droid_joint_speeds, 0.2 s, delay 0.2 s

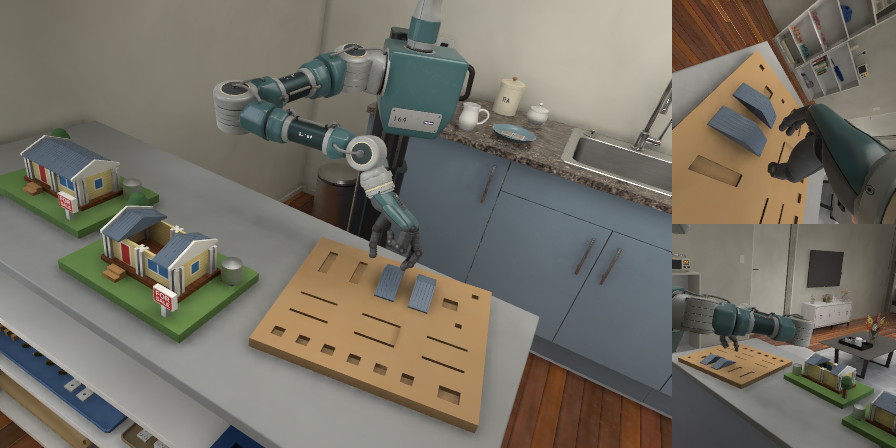R joints 73 51 -81 118 61 -53 -3, 513 -58 969, 29 -12 -95, 38 93 0, 54, tips 15 12 125, 24 81 126, 6 81 126, -10 40 66, -22 39 60. Torso joints 727. Base. Camera 1323 -265 1538, -85 9 -53, 1 99 15

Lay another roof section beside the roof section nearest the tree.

[-0.03, -0.46, -0.16, -0.08, -0.44, -0.16, 0.34, 0.44, 0.000, 0.000, 0.000, 0.000, 0.000, 0.000, 0.000, 0.000, 0.000, 0.000, 0.000, 0.000, 0.000, 0.000, 0.000, 0.004, 0.000, 0.000, 0.00]
